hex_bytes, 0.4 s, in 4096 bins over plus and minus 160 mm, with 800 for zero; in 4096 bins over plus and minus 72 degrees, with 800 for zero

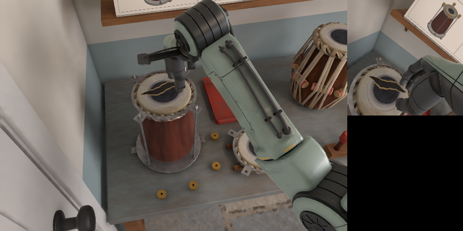R -5 491 492, -1 100 0, -17 0 99, 31, tips 20 31 148, 31 81 150, 8 82 150, -13 48 80. Base. Camera 795, -2 79 61, 100 3 0

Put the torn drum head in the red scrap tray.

BB282C8CD801806837BA3800800800800800800800800800800800800800800800
